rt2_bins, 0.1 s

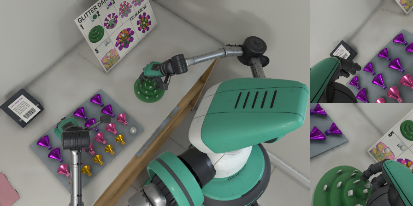R 478 -22 910, -1 -1 -100, 87 50 -2, 36, tips 17 13 124, 19 82 126, 6 45 63, -10 43 56, -22 42 51. L 392 361 1032, -9 0 -100, -100 0 9, 96, tips 15 12 123, 21 -106 124, 4 -106 125, -13 -107 122, -28 -104 102. Camera 27 384 1938, 31 -32 -89, -59 -80 8

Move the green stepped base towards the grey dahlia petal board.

0 128 129 118 128 128 128 201 128 128 128 128 128 128 128 128 128 128 128 128 128 128 128 128 128 128 128 128 128 0 128 128 128 128 128 128 128 128 128 128 128 128 128 128 128
